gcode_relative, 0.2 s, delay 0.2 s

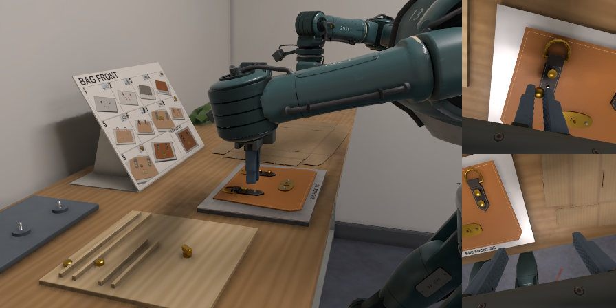R 338 -270 167, 0 0 -100, 0 -100 0, 92. L 411 -5 64, 0 1 -100, 0 -100 -1, 13. Base. Camera 188 841 371, 29 -91 -28, -95 -30 -1

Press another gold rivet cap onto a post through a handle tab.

T2 G91 G1 X-0.2 Y-1.0 Z-4.0 A0.0 B0.0 C0.0 S0.0
